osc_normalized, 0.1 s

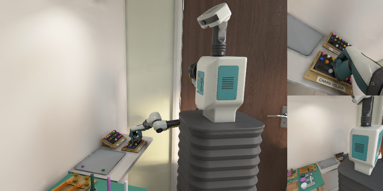R 371 -367 861, 24 -2 -97, 86 -47 22, 0, tips 21 44 80, 17 46 124, 6 44 75, -10 40 66, -22 39 59. Base. Camera 451 1013 1445, -11 -98 -19, -99 11 0

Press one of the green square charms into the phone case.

[0.006, 0.006, 0.033, 0.000, 0.000, 0.000, 1.00, 0.000, 0.000, 0.000, 0.000, 0.000, 0.000, 0.000, 0.000, 0.000, 0.000, 0.000, 0.000, 0.000, 0.000, 0.000, 0.000, 0.000, 0.000]
